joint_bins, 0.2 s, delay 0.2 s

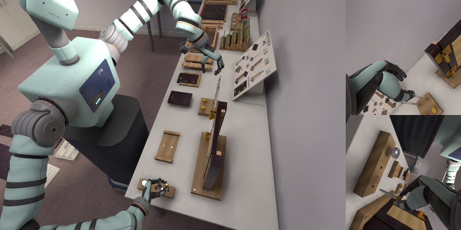R joints 6 64 -20 106 142 -60 -134, 404 -246 110, 71 49 -50, -57 82 0, 2, tips 12 29 105, 13 51 105, 6 37 56. L joints 114 70 -93 112 -121 80 -133, 498 169 362, 0 0 -100, -100 0 0, 36, tips 13 -15 105, 18 -63 105, 4 -64 105. Torso joints 329. Base. Camera 516 -396 795, -20 58 -79, 96 26 -6

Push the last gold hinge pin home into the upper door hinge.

136 132 123 148 108 152 151 0 128 128 128 128 128 128 128 128 128 128 128 128 128 128 128 128 115 128 128 128 128 128 128 128 128 128 128 128 128 128
